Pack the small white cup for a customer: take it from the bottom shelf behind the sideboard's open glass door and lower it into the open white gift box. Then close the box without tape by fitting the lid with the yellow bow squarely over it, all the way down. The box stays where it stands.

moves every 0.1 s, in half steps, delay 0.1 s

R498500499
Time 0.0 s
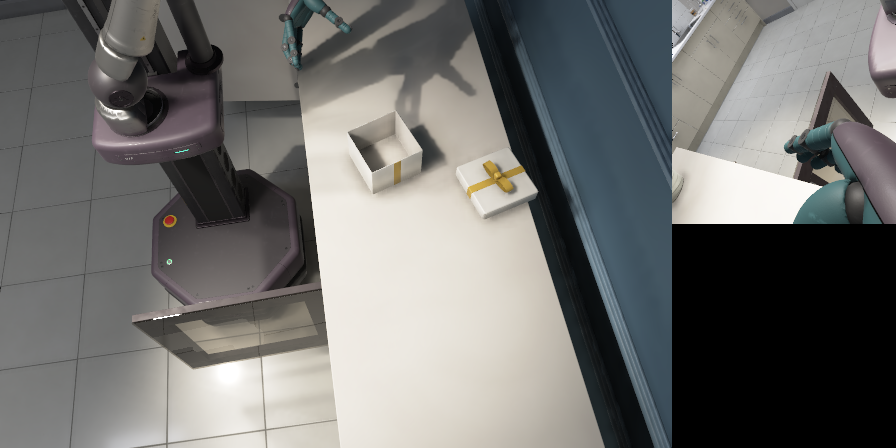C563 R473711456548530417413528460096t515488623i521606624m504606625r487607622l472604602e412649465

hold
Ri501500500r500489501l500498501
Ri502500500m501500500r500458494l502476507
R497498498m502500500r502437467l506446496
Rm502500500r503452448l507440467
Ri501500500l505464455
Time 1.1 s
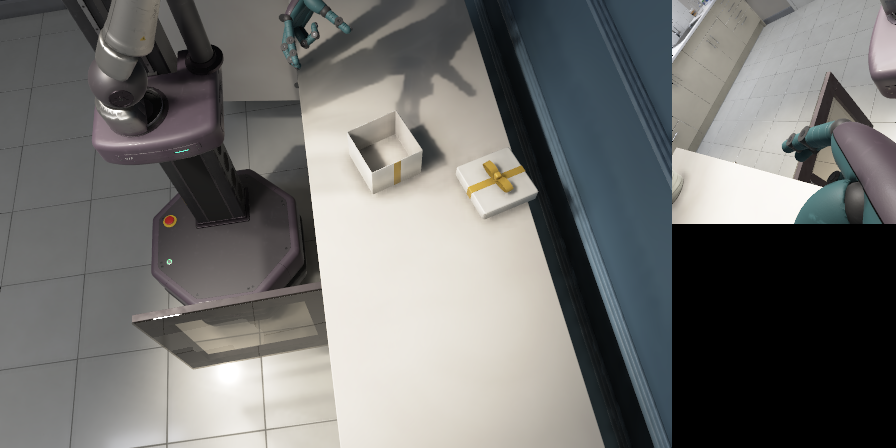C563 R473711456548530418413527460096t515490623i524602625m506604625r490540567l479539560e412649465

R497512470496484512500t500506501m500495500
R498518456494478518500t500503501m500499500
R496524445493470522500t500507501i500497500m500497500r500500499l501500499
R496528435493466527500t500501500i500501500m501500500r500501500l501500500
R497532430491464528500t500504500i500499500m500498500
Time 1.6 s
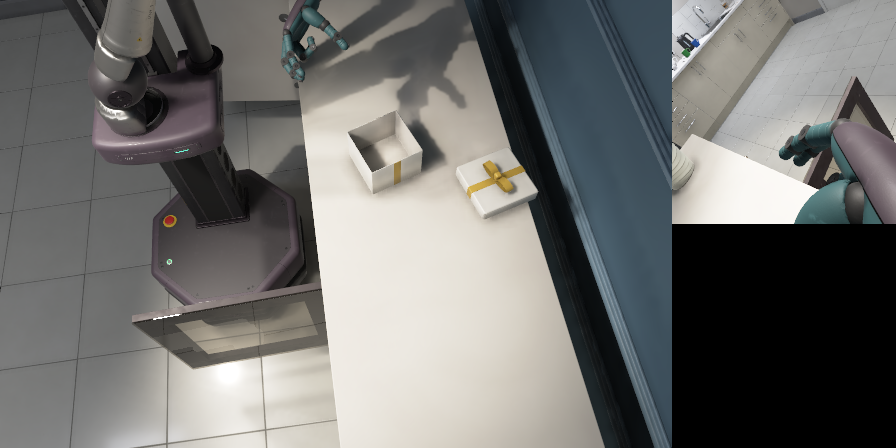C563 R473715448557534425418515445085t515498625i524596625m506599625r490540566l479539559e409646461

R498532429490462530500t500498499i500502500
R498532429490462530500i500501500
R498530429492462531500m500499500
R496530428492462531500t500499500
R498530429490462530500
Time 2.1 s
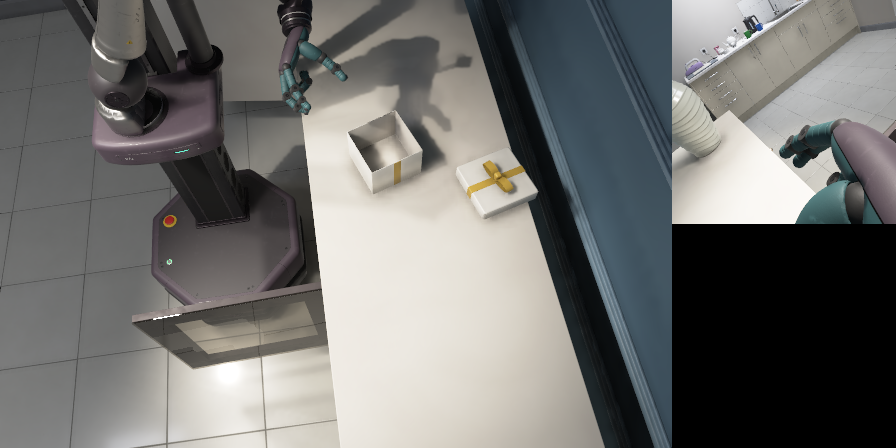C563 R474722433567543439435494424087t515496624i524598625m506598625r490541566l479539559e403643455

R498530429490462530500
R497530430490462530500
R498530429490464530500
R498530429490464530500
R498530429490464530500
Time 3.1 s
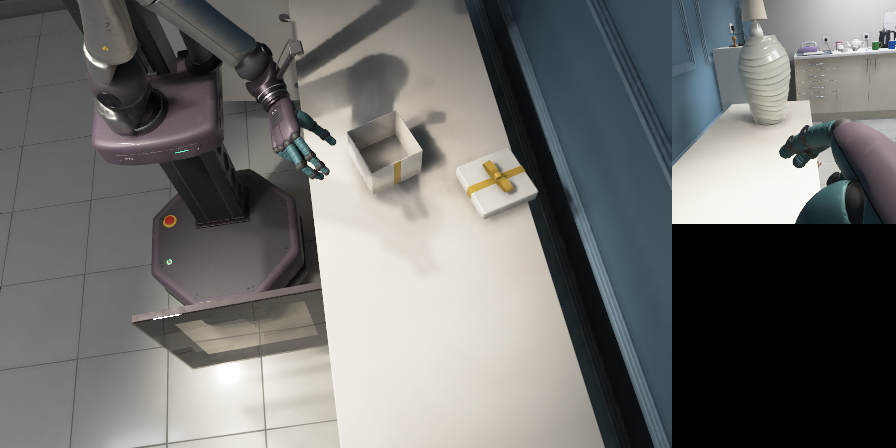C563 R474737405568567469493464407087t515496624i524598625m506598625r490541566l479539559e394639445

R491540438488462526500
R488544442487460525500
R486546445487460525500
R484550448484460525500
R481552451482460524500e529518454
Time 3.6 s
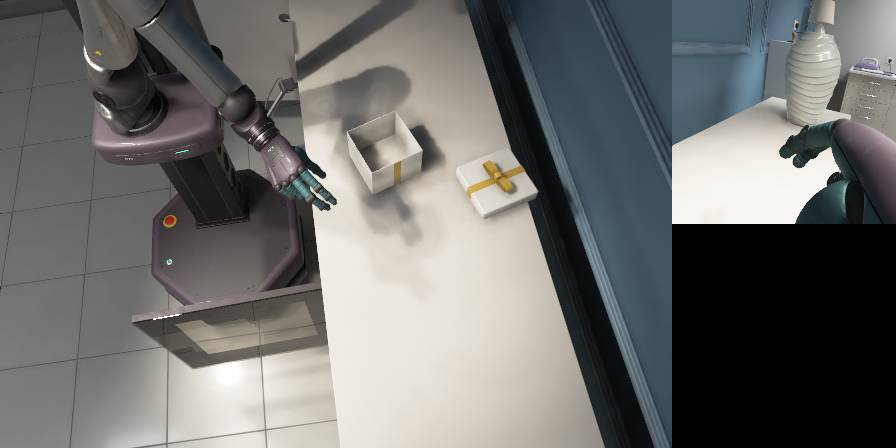C563 R472747393561577481526458413087t515496624i524598625m506598625r490541566l479539559e396641438

R478558456482460521500
R474562461483458520500
R469568467481458519500
R461576476479458515500
R453584486477458511500
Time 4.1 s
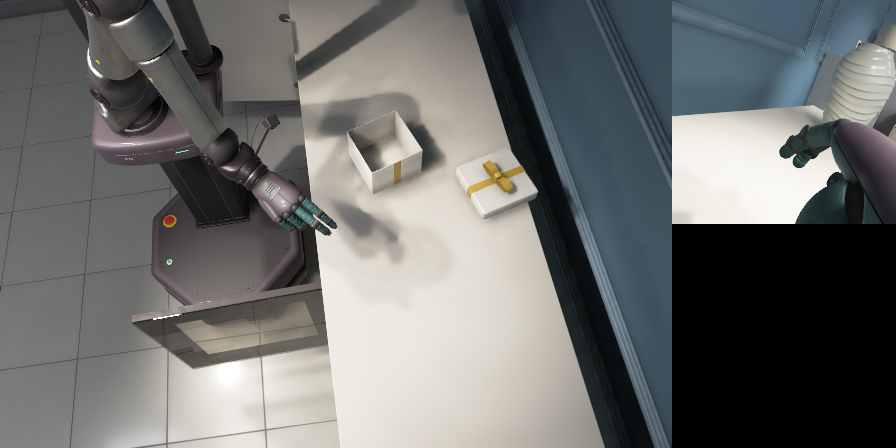C563 R466760385554583487556453432087t515496624i524598625m506598625r490541566l479539559e403647425

R443594500476458505500
R435602514476458499500
R427610525475458497500
R420612531475458494500e563656385
R421610533476460492500
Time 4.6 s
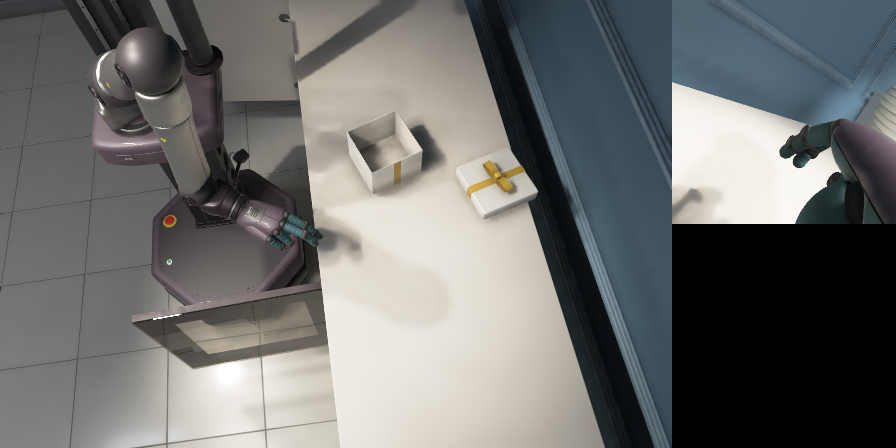C563 R453782387556582488573444461087t515496624i524598625m506598625r490541566l479539559e415669402

R423604533477462491500
R434588529482468491500
R449570522485474494500
R467546515491482496500e493572462
hold
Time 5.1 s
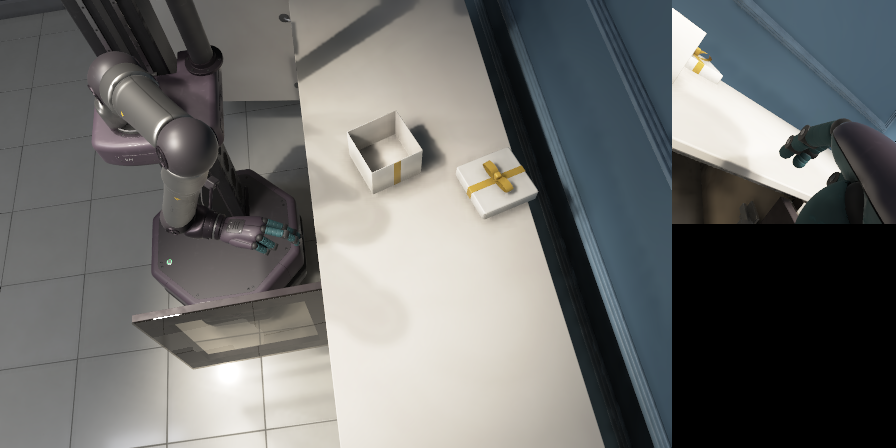C563 R441799393563577491576437486087t515496624i524598625m506598625r490541566l479539559e420698387

hold
hold
hold
R497502500
R497510500e500512500
R497522500e500524500
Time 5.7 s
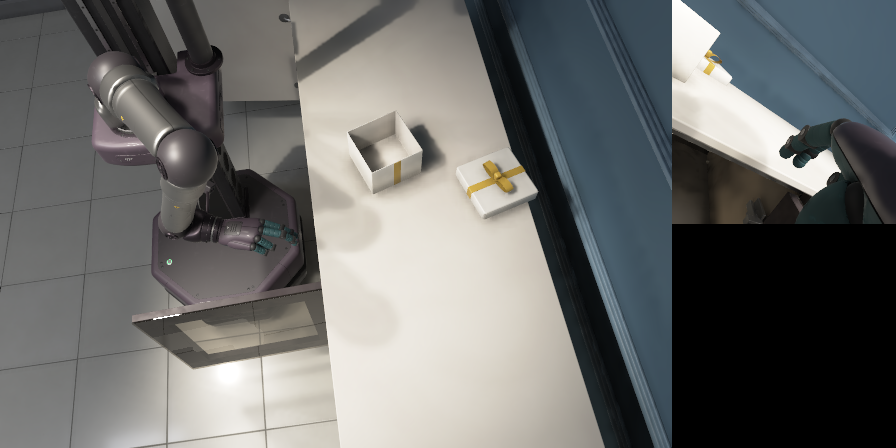C563 R440801393563577492576436487087t515496624i524598625m506598625r490541566l479539559e419699385

R499536502e500536500
R499546502e500548500
R499558502e500560497
R499564502e501566496
R499558502e500560497
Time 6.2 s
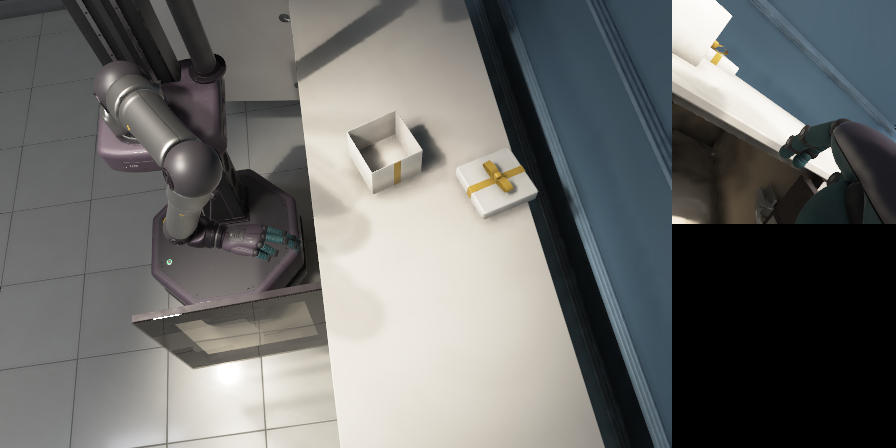C563 R440811393563577492576436487087t515496624i524598625m506598625r490541566l479539559e419710385

R499552502e500554500
R497548500e500550500
R496546502e502546501
R497548500e500548500
R499548502e500548503
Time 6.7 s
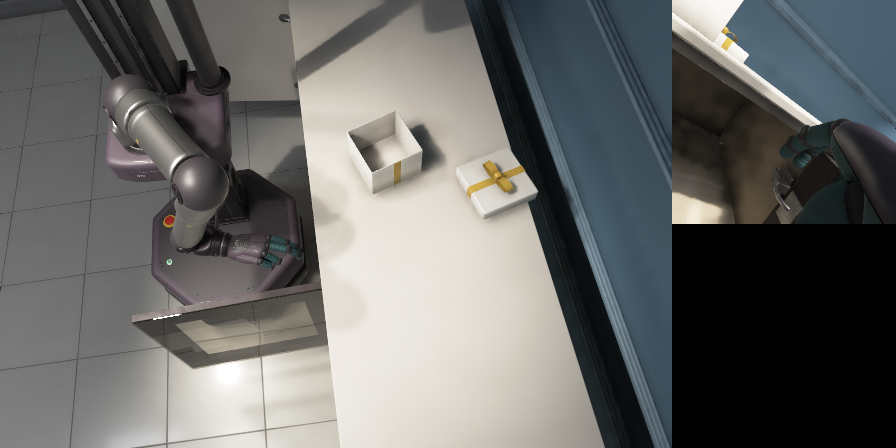C563 R440822393563577492576436487087t515496624i524598625m506598625r490541566l479539559e419721385

R499554502e500554500
R499552502e502554501
R499550502e500552500
R499548502e500550500
R499546502e500548500
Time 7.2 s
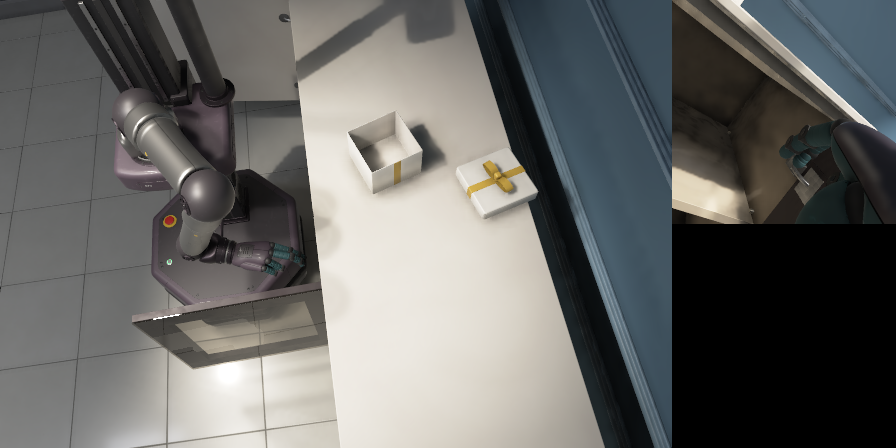C563 R440833393563577492576436487087t515496624i524598625m506598625r490541566l479539559e419732385

R497544500e500546500
R497544500e500546500
R497544500e500546500
R499544502e500546500
R499542502e499542502
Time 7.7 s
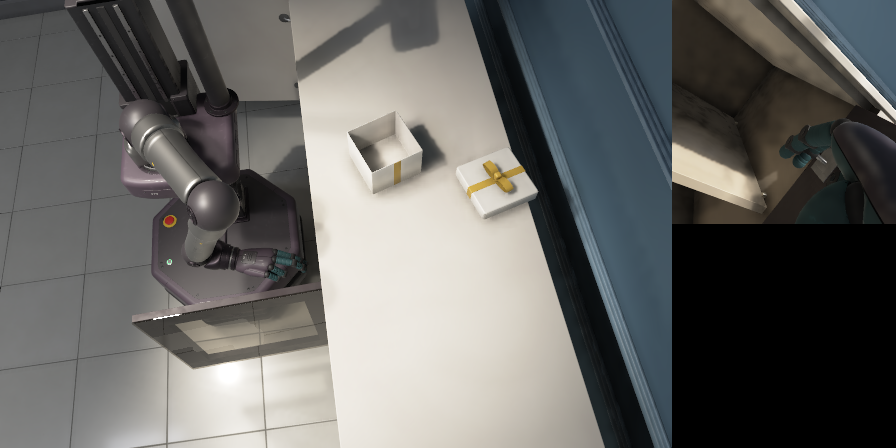C563 R440843393563577492576436487087t515496624i524598625m506598625r490541566l479539559e419741385

R499544502e499546502
R499544502e500544503
R499538502e499538504
R499526502e499528504
hold
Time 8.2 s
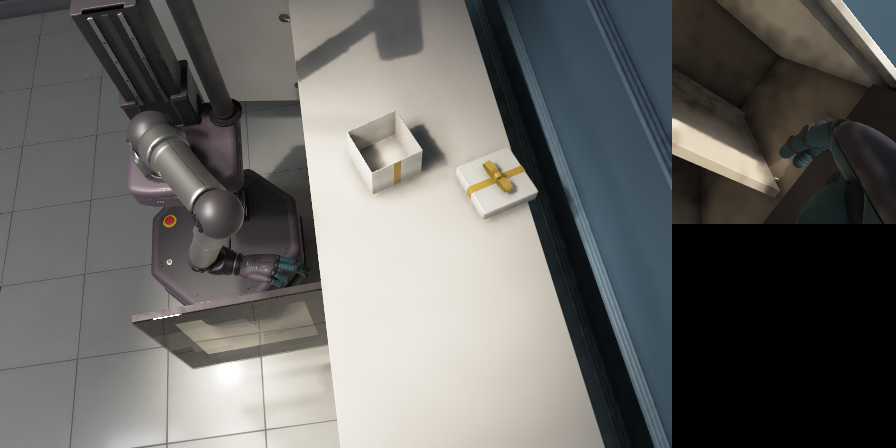C563 R440851393563577492576437487087t515496624i524598625m506598625r490541566l479539559e419750385

hold
hold
R502504501
R508518506498498499500
R519538511498496496500
R533562519498494493500
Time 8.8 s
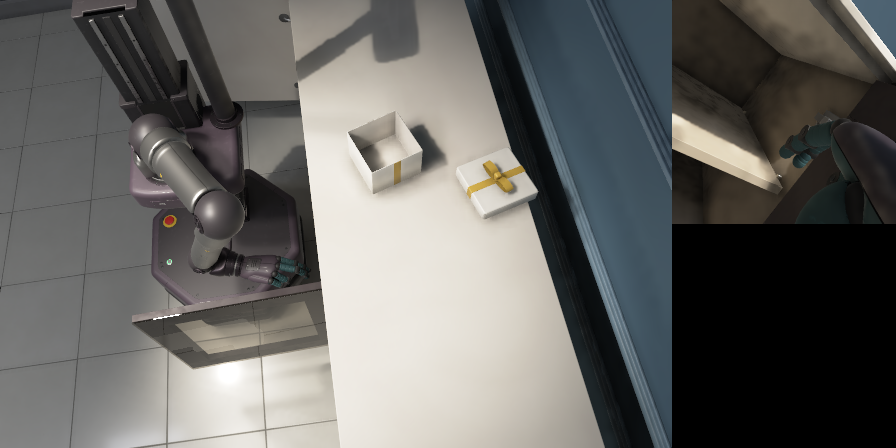C563 R441853393563577492576436488087t515496624i524598625m506598625r490541566l479539559e420753385

R545582526499492492500
R555596530498490489500
R559606534498490489500
R561610535498490489500e521620515
R563610536498490489500e523620527
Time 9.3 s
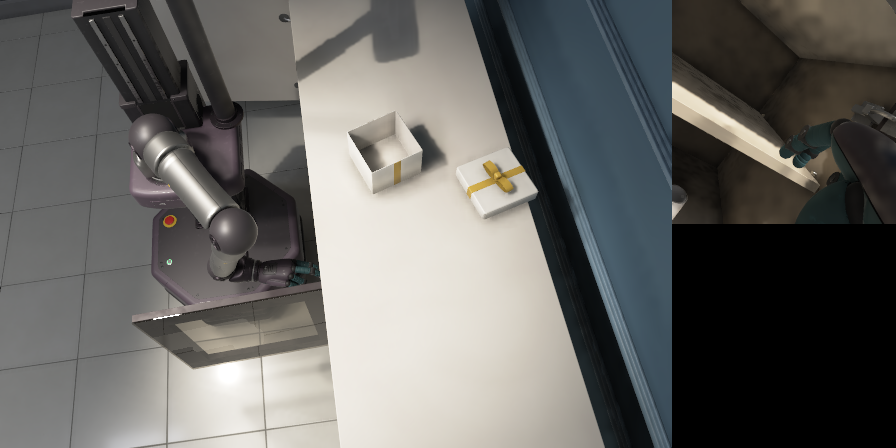C563 R451871399569572495572431493087t515496624i524598625m506598625r490541566l479539559e423775385

R563610536497490490500e517614530
R565608536498490493500e514608535
R569600531
R573590529499496502500
R578574523498500509500
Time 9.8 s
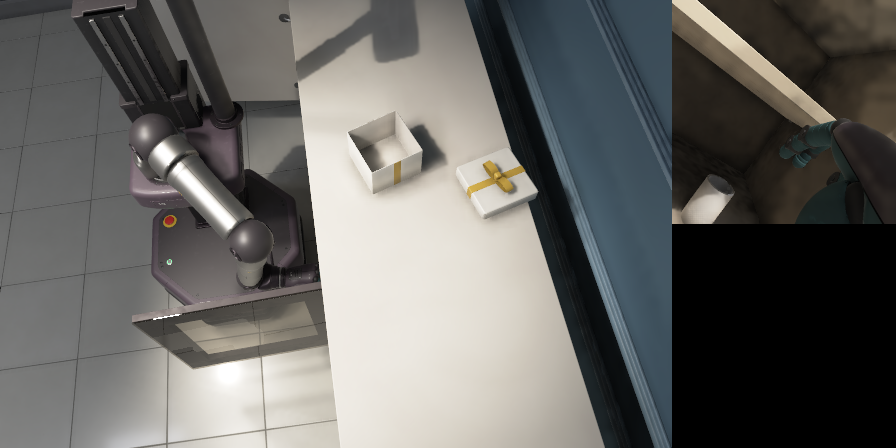C563 R466894406573568499568427499087t515496624i524598625m506598625r490541566l479539559e427796392

R580562519498504516500
R572544513499504519500
R557532510500506517500
R534516505
R516506502501502506500
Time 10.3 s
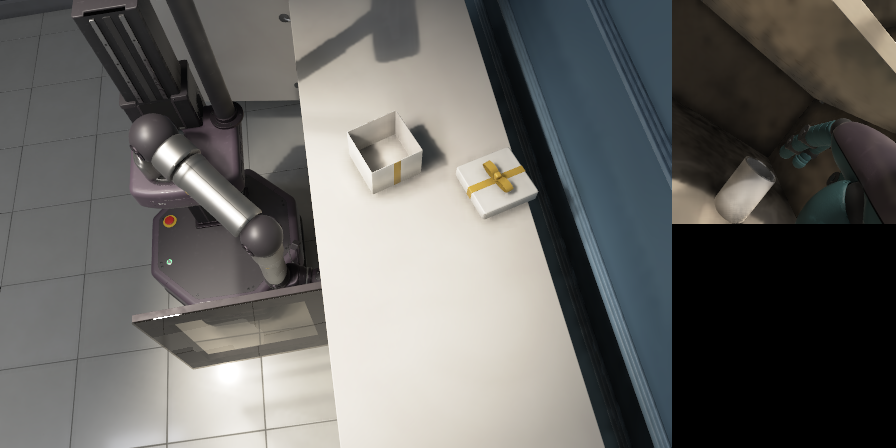C563 R480906409565576497575434497087t515496624i524598625m506598625r490541566l479539559e431798397

R504500501
hold
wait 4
R499496502
hold
hold
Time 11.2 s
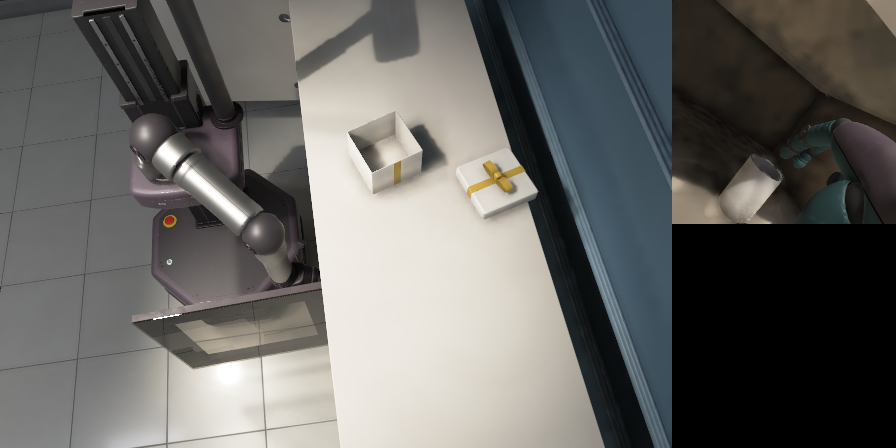C563 R482906409564577497577436497087t515496624i524598625m506598625r490541566l479539559e431798398

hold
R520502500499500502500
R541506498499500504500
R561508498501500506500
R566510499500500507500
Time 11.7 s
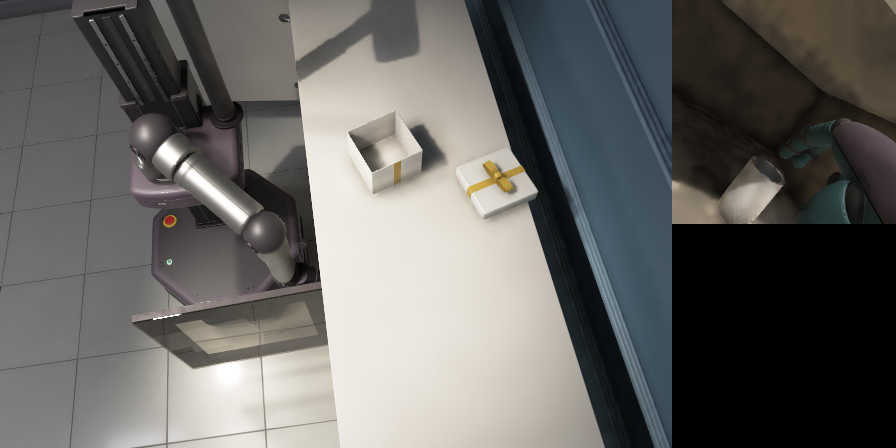C563 R487907409563578497578437497087t515496624i524598625m506598625r490541566l479539559e432798399

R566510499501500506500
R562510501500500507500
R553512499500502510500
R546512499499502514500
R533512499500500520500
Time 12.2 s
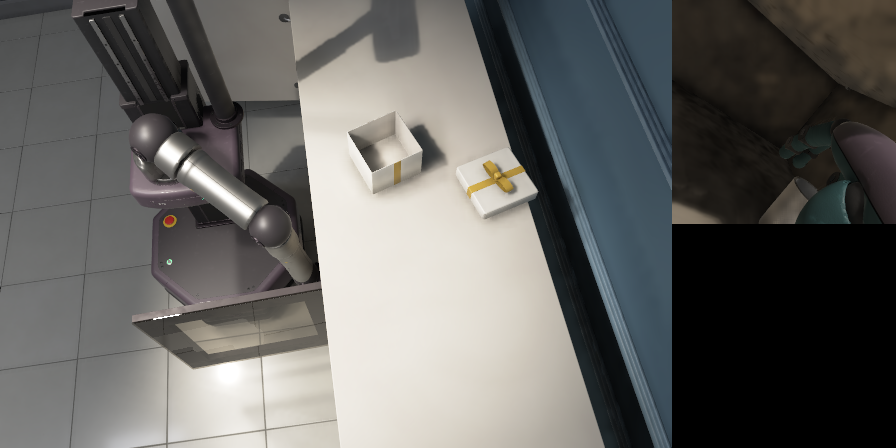C563 R499910409558582497582442497087t515496624i524598625m506598625r490541566l479539559e435797403

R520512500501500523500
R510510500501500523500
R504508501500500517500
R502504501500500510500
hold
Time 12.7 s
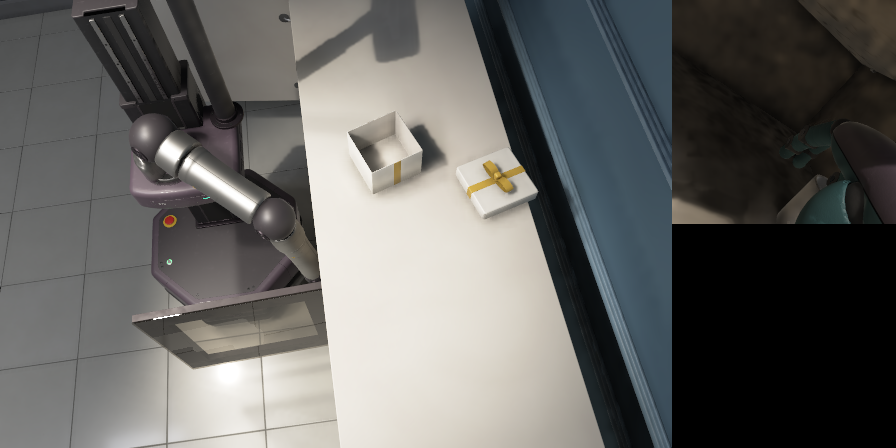C563 R502913409546589498589454497087t515496624i524598625m506598625r490541566l479539559e438793405

hold
R500498500
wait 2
R501488496500508497500
R506480489499516494500
R511470481497526490500
R517470473497532488500
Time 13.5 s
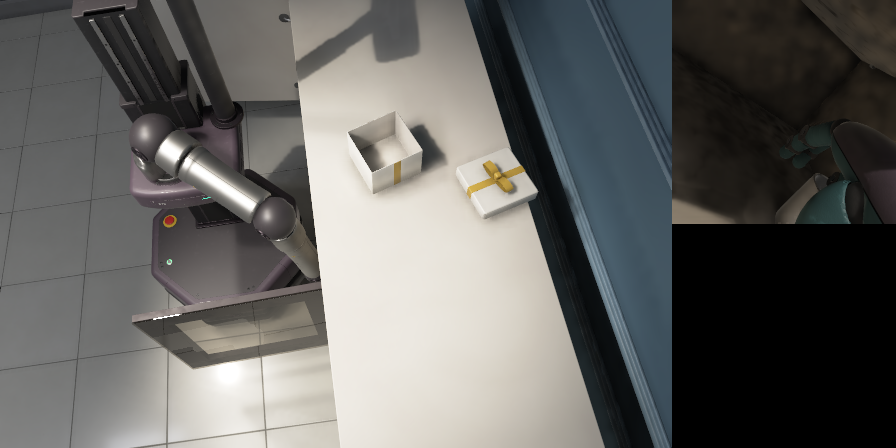C563 R502911408547588495588453492087t515496624i524598625m506598625r490541566l479539559e438792404

R521480461497534488500
R524494453497532488500
R525506449497528490500
R524512453499526494500
R519516467502518504500
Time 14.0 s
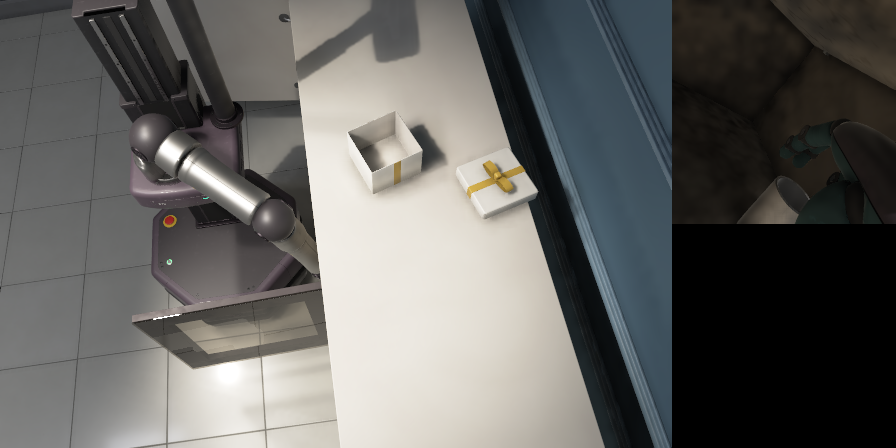C563 R507909398551584483580446474087t515496624i524598625m506598625r490541566l479539559e437796404

R514516481506510512500
R509516492505504516500
R505510496507502515500
R503506500
hold
